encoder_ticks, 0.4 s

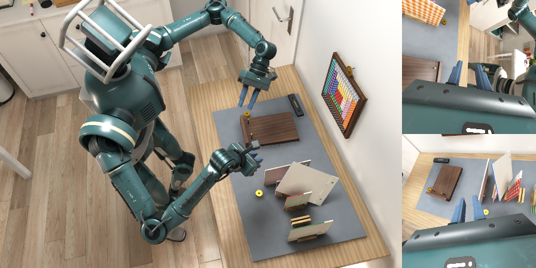R joints 48 39 -35 111 67 -77 3, 518 -119 238, 44 55 -71, 74 -67 -6, 17. L joints 97 44 -96 92 139 -70 -28, 451 81 274, -25 -68 -69, -84 -19 50, 30. Torso joints 462. Base. Camera 561 -698 1237, -21 53 -82, 97 21 -11
2589,2496,1649,3313,2812,1171,2078,17,3153,2548,960,3090,3624,1252,1734,30,462,0,0,2048

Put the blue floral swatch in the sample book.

2602,2470,1574,3331,2596,1171,2155,30,3153,2548,960,3090,3624,1252,1734,30,462,0,0,2048
